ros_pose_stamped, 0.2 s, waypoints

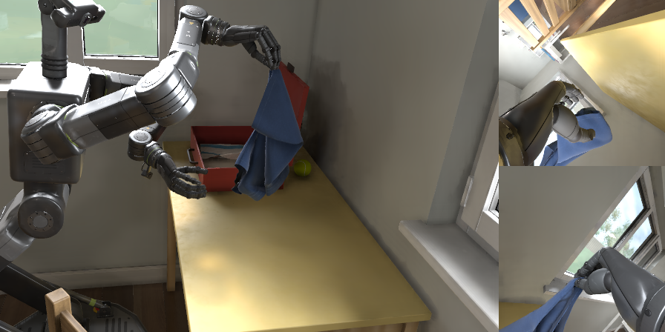R 564 -162 532, 62 -26 -74, 69 -28 67, 0, tips 14 39 125, 22 49 125, 3 49 126, -12 47 122, -28 48 110. L 409 -81 160, 99 -15 -8, 17 92 34, 69, tips 15 -5 124, 21 -89 125, 4 -89 125, -13 -89 121, -28 -91 109. Base. Camera 225 -1330 818, 22 88 -43, 97 -21 8
right_pose: {position: {x: 0.5636, y: -0.1622, z: 0.5318}, orientation: {x: 0.775, y: 0.519, z: 0.198, w: 0.300}}
right_gripper: {position: 0.0000}
right_thumb: {thumb_x: 0.0143, thumb_y: 0.0386, thumb_z: 0.1253}
right_index: {index_x: 0.0220, index_y: 0.0491, index_z: 0.1252}
right_middle: {middle_x: 0.0026, middle_y: 0.0486, middle_z: 0.1261}
right_ring: {ring_x: -0.0122, ring_y: 0.0467, ring_z: 0.1220}
right_little: {little_x: -0.0280, little_y: 0.0484, little_z: 0.1096}
left_pose: {position: {x: 0.4093, y: -0.0807, z: 0.1598}, orientation: {x: 0.184, y: 0.711, z: 0.068, w: 0.675}}
left_gripper: {position: 0.0688}
left_thumb: {thumb_x: 0.0146, thumb_y: -0.0050, thumb_z: 0.1243}
left_index: {index_x: 0.0212, index_y: -0.0887, index_z: 0.1254}
left_middle: {middle_x: 0.0041, middle_y: -0.0888, middle_z: 0.1252}
left_ring: {ring_x: -0.0129, ring_y: -0.0892, ring_z: 0.1212}
left_little: {little_x: -0.0279, little_y: -0.0909, little_z: 0.1086}
base: {forward: 0.0000, left: 0.0000, turn_left: 0.000}

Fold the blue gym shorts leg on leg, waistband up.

right_pose: {position: {x: 0.5635, y: -0.1621, z: 0.5322}, orientation: {x: 0.775, y: 0.520, z: 0.199, w: 0.299}}
right_thumb: {thumb_x: 0.0183, thumb_y: 0.0683, thumb_z: 0.1126}
right_index: {index_x: 0.0191, index_y: 0.0333, index_z: 0.1183}
right_middle: {middle_x: 0.0044, middle_y: 0.0408, middle_z: 0.1220}
right_ring: {ring_x: -0.0122, ring_y: 0.0467, ring_z: 0.1221}
right_little: {little_x: -0.0279, little_y: 0.0484, little_z: 0.1096}
left_pose: {position: {x: 0.4179, y: -0.0875, z: 0.1605}, orientation: {x: 0.176, y: 0.709, z: 0.074, w: 0.679}}
left_gripper: {position: 0.0691}
left_thumb: {thumb_x: 0.0147, thumb_y: -0.0055, thumb_z: 0.1242}
left_index: {index_x: 0.0211, index_y: -0.0886, index_z: 0.1254}
left_middle: {middle_x: 0.0041, middle_y: -0.0886, middle_z: 0.1252}
left_ring: {ring_x: -0.0128, ring_y: -0.0887, ring_z: 0.1212}
left_little: {little_x: -0.0279, little_y: -0.0911, little_z: 0.1088}
